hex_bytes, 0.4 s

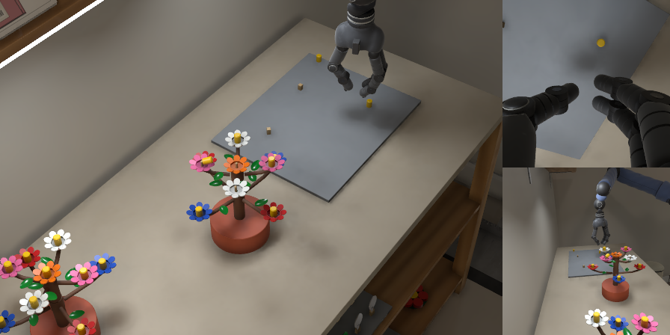R 213 1269 1532, 2 100 -2, 96 -2 -29, 17, tips 0 -21 177, 15 19 178, -15 19 178. Base. Camera 1390, -2 71 70, 100 3 0

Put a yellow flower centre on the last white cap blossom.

A198F3A467FB8087FCE24800800800800800800800800800800800800
